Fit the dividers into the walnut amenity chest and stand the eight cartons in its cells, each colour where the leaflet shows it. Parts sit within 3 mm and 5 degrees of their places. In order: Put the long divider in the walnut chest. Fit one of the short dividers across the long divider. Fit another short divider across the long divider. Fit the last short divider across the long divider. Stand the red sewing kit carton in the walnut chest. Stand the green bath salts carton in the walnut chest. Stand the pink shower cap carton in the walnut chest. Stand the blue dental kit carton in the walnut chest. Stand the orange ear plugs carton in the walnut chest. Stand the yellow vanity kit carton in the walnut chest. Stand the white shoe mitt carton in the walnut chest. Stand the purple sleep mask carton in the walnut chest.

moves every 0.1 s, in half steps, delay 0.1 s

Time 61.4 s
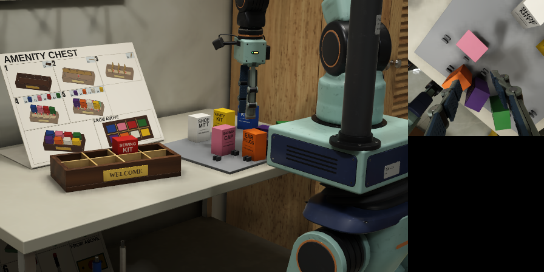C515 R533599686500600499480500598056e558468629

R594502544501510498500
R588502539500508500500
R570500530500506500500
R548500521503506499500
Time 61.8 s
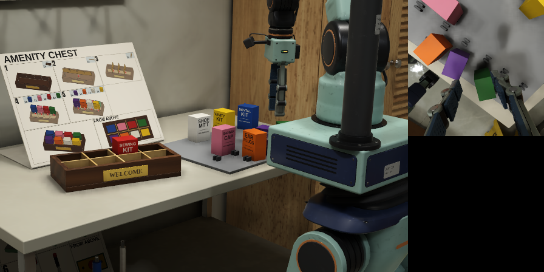C515 R553599696500600499487501599056e566469633

R522500511
R506500502
R500500500
hold
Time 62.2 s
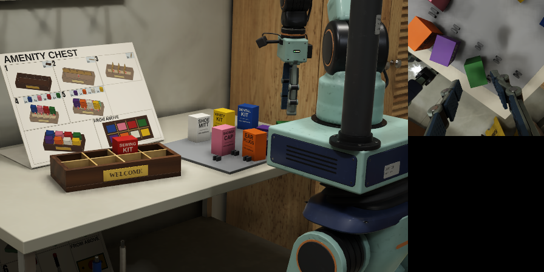C515 R560599699500600500489500599056e568470634

R498504499
R497518501
R496534500498498499500
R496542500
R497540501
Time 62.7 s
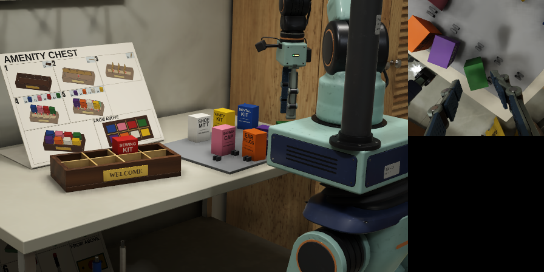C515 R559603699500600500489500599056e568472636

R500534500
R500530500
R500518500
hold
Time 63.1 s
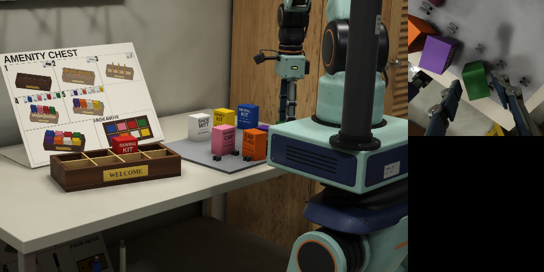C515 R559611699500600499489501599056e567475641

hold
R500500500500500500477
R500500500
hold
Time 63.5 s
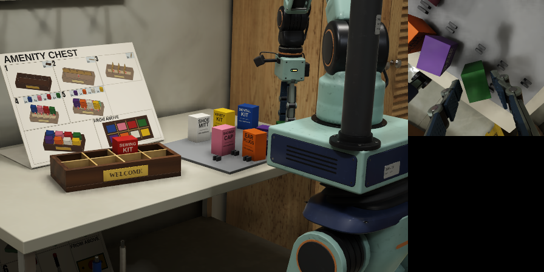C515 R559612699500600500489500599053e567476641

hold
hold
hold
R500500500500500500495
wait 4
R500476500
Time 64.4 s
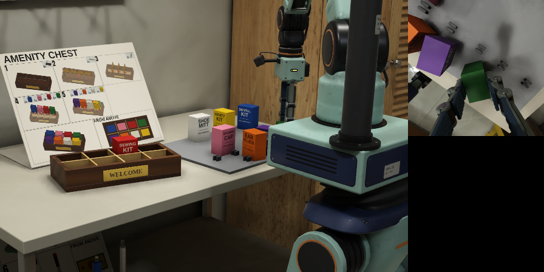C515 R559612699500600500489500599037e567476642

R500452500
R500426500
R494412498
R475412488500498500500
